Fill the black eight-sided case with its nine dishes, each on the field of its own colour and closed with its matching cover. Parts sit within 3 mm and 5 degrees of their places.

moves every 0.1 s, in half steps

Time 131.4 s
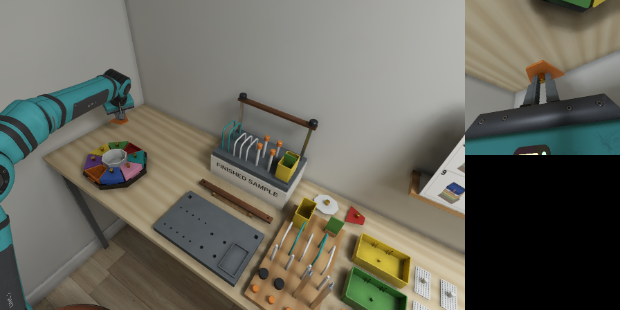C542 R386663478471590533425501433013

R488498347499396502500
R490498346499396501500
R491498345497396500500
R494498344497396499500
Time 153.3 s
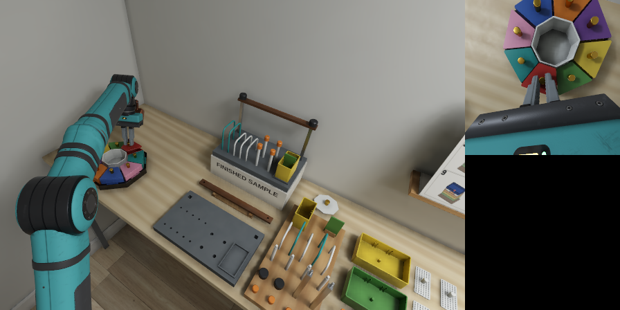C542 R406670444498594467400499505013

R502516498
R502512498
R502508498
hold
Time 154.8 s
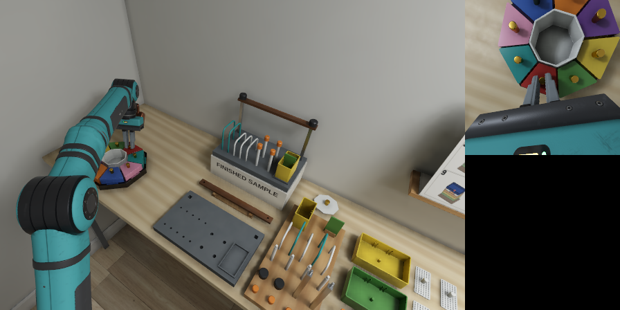C542 R406674444498594467400500505014

hold
hold
R502490498
R502478498
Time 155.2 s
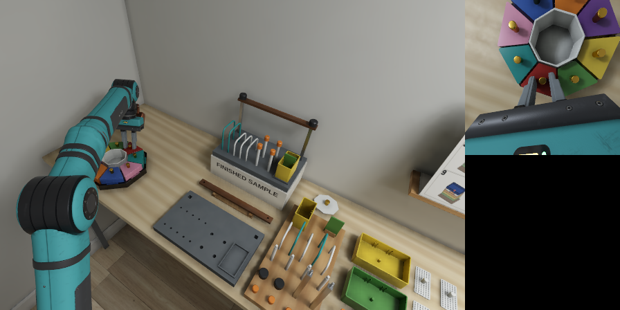C542 R406674444498594466400500505026

R508458492
R515436485
R537418468
R564406449
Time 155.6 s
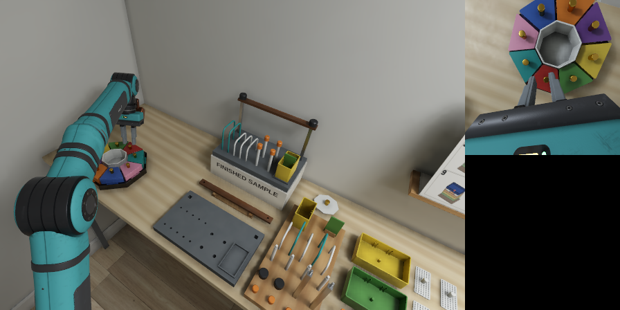C542 R408665442498594467400500505026

R593410428502500498504
R614422413502498498500
R628440404506494500504
R636454402510490500500
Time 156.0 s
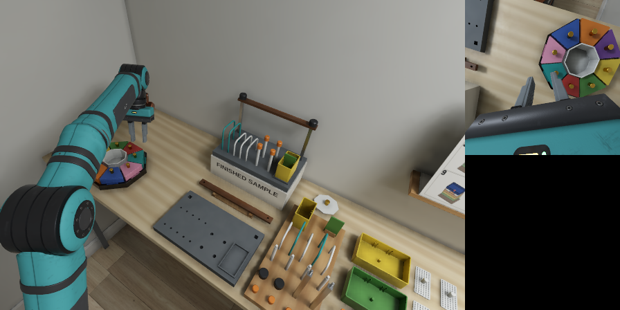C542 R426652429499595468400500504033

R641464401516486499503
R640470401522480500500
R642476404526476500504
R643480406530474501500
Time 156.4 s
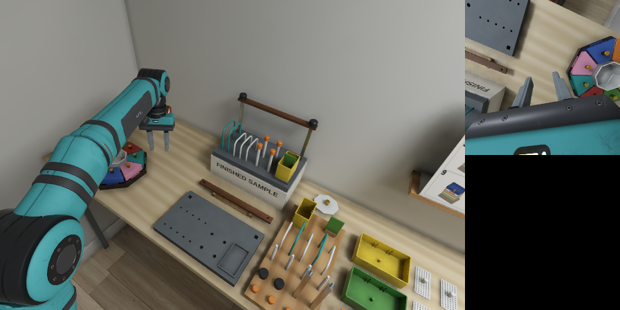C542 R450647413501598479400500493040

R642484409532472504500
R642486410534472506500
R643486410534470505500
R643486411533470506500
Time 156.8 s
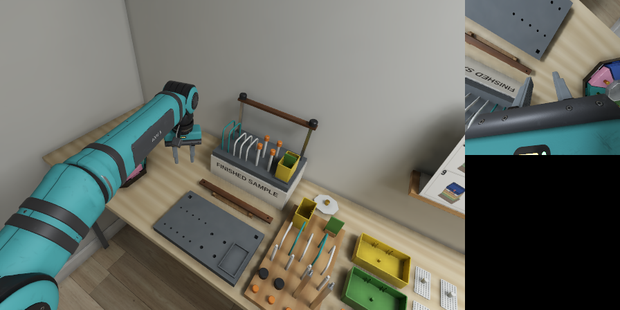C542 R474645397499600498403499477040

R642488413533472508500
R643490414531474509500
R644490416527476509500
R645488416522478508500
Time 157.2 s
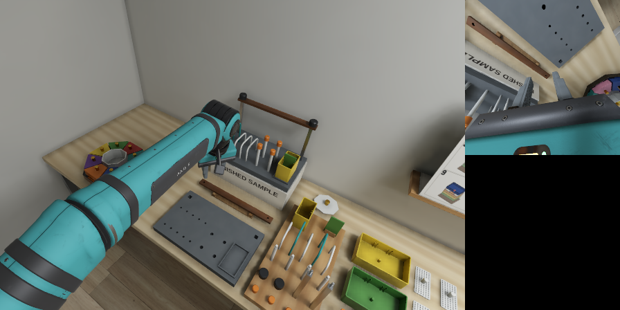C542 R499643383493598516408499461040

R646490416519482506500
R648490418515486505500
R651488420510490503500
R654490424
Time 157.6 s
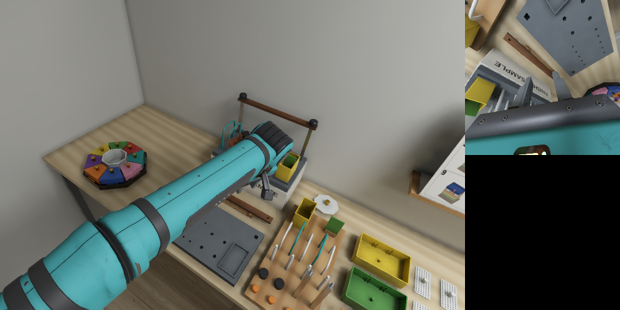C542 R524641369487596525412500453040

R658490430
R660490437
R665494449
R666496464
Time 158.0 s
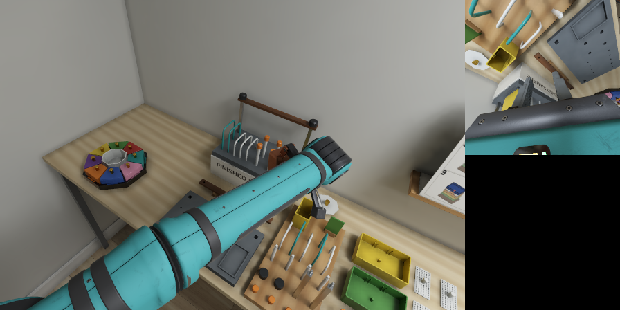C542 R552640358486596526412500452040

R668502490
R663510519
R654526553
R636544580
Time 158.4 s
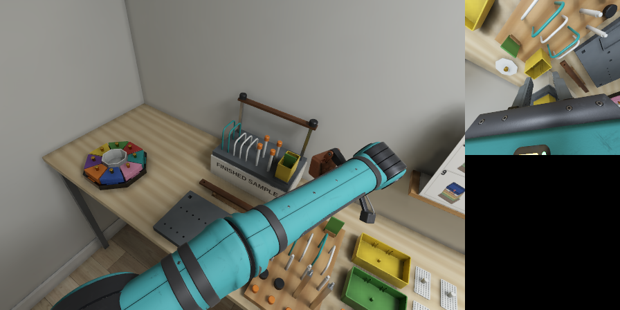C542 R580642359486596525412500452040

R613564597
R590584602
R566592596
R544588581
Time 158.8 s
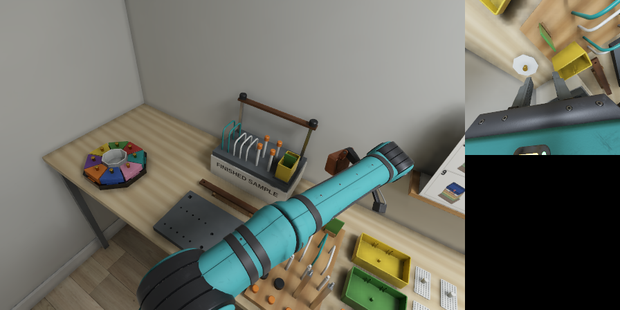C542 R598655376486596525412500452040

R530576567
R520566554
R515558547
R514550544
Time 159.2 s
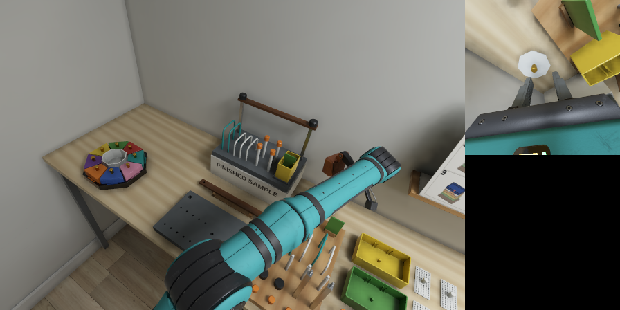C542 R603668386487596525412500452040

R511542538
R509528530
R505516521
R501504510
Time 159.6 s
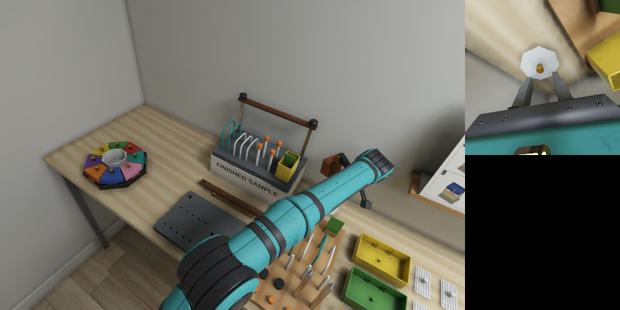C542 R605674392487596525412500452040

hold
hold
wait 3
R494496499
hold
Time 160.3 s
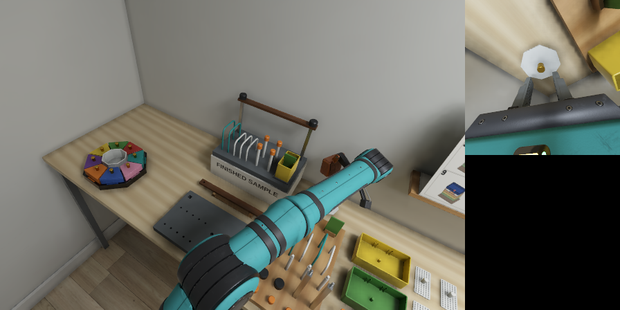C542 R605675393487596525412500452040

hold
hold
hold
R500508500
R502522501
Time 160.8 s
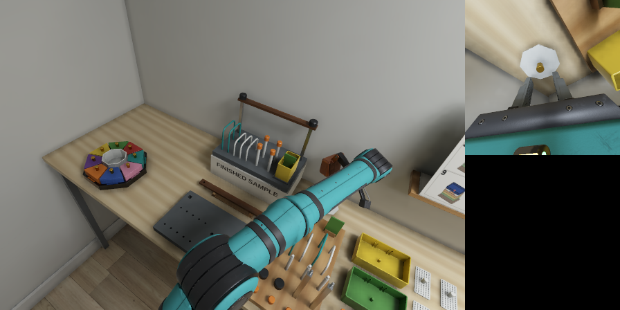C542 R604675393487596525412500452040

R503534504
R502538501
R500532500
R496526498
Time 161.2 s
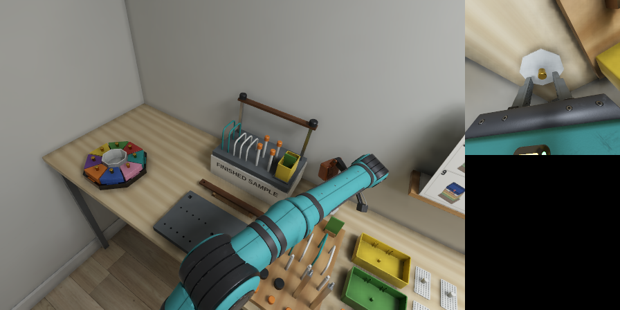C542 R605681394487596525412500452040

R496516498
R498508499500500500500
hold
hold
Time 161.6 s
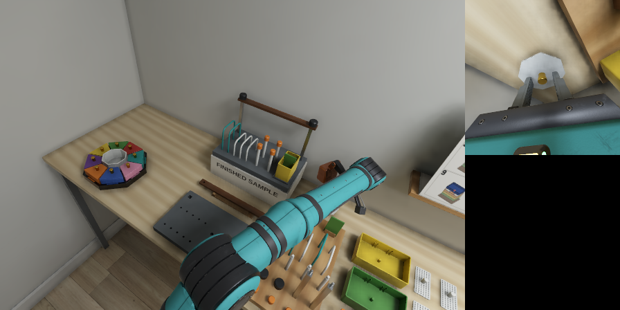C542 R605684394486596525412500452040

R498496499500500500460
hold
hold
hold
hold
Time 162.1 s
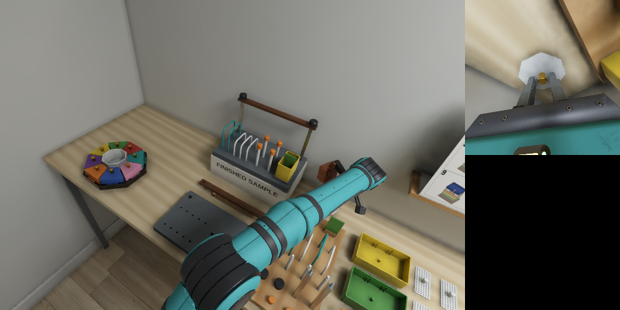C542 R605684394486596525412500452019

hold
hold
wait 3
R497484496
R496470491
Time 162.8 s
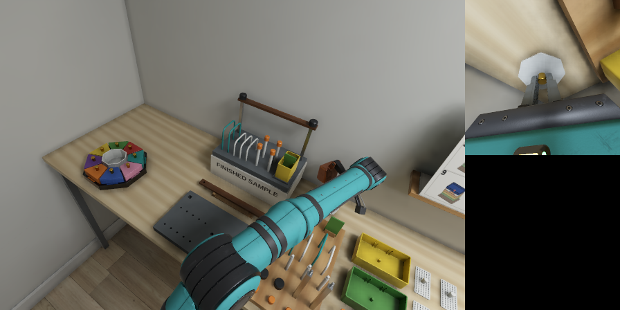C542 R605683393486596525412500452017

R495448479
R493432467
R491418454
R489408449
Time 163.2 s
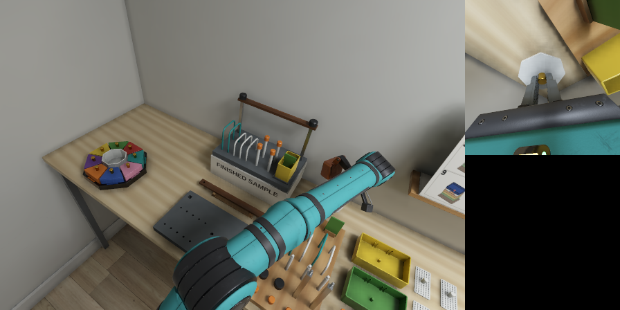C542 R604672388487596525412500452017

R488386450
R485368453
R465362440
R440374417
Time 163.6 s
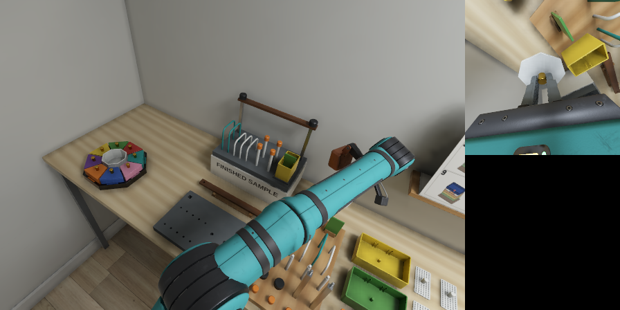C542 R600651379486596525412500452017

R411400396
R387430386
R369460389
R353480401
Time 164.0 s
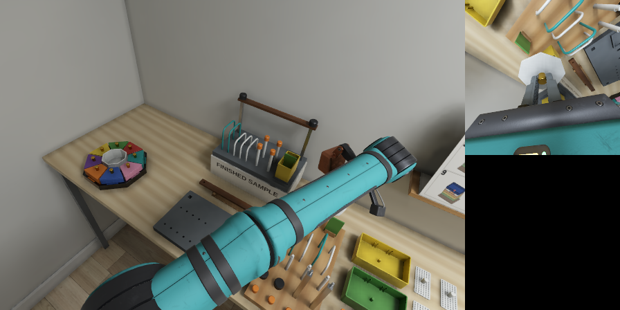C542 R582640361487596525412500452017

R340492426
R329498450
R324504479
R324506501499498502500
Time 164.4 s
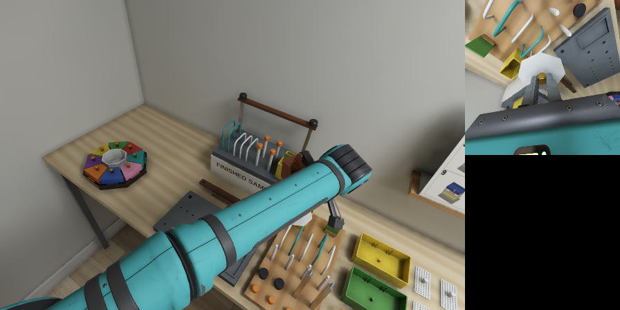C542 R553641353487596525412500452017

R325508525499496502500
R327508542502494501500
R330508554502492501500
R331506563502490501500
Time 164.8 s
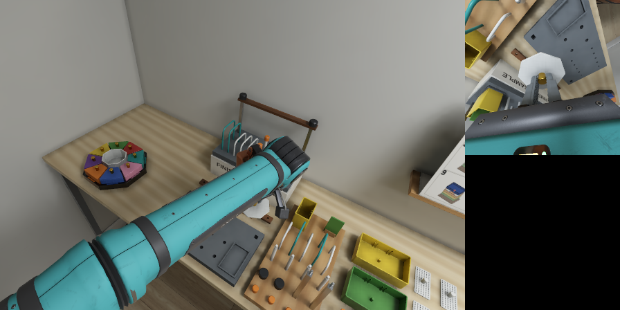C542 R524643360486596524414500449017

R334504570501488503500
R336504574501486503500
R338504578502484501500
R337504580502484501500
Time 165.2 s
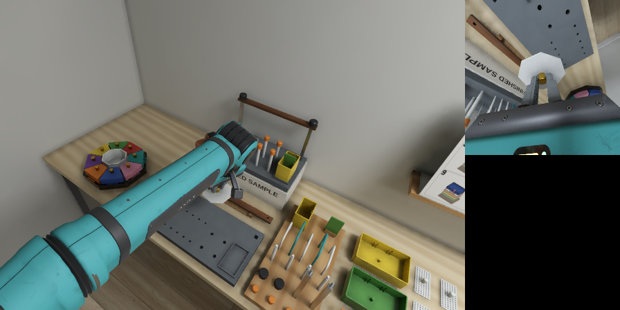C542 R496644373484596523418500442017

R338504583502484501500
R337504584500484500500
R339504586500484500500
R339502586502484501500
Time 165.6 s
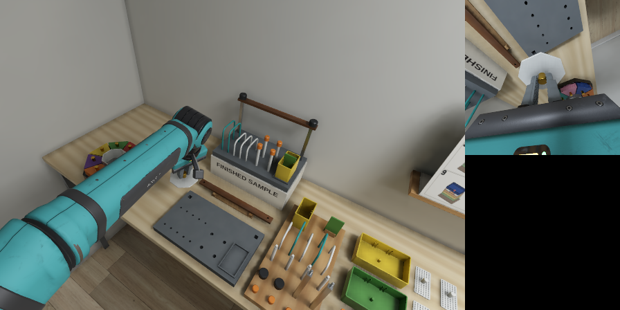C542 R469646387483596521424500435017

R340502588502486501500
R341504590500488503500
R343506589501490501500
R343508591
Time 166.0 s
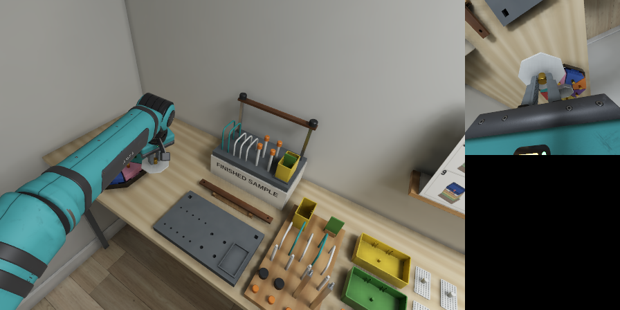C542 R442647402481596519429500430017

R343508590501496501500
R343510590
R347516591
R354524586
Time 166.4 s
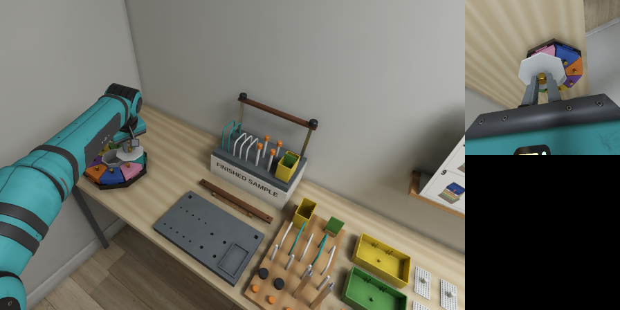C542 R416650417481596519429500429017

R370530576
R389536565
R416544549
R442548538
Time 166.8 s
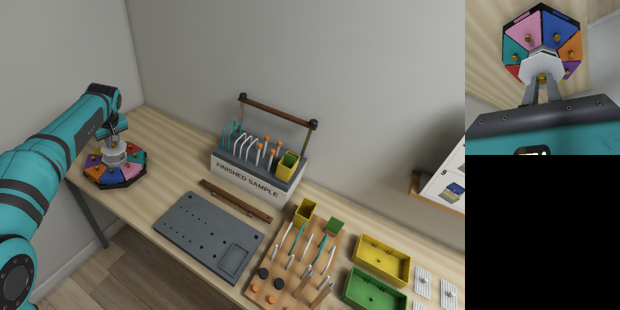C542 R398656427480596519430500429017

R466544522
R484534510
R496518501
hold
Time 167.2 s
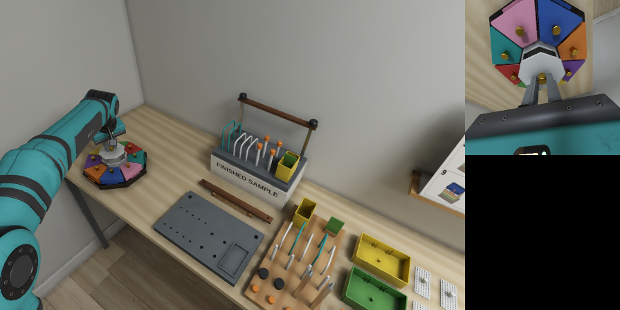C542 R395662429480596520430500429017

hold
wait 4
R504496499
hold
hold
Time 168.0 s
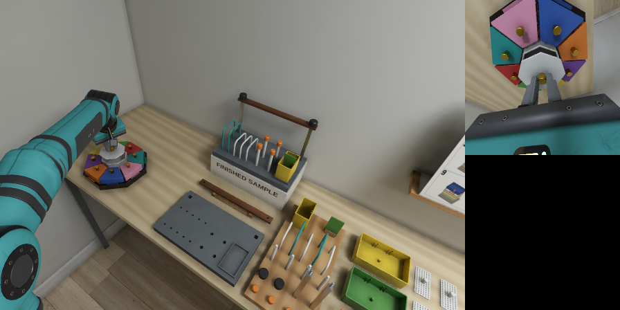C542 R395663429480596520430500429017

hold
R501506499
R501514499500498500500
R501522499
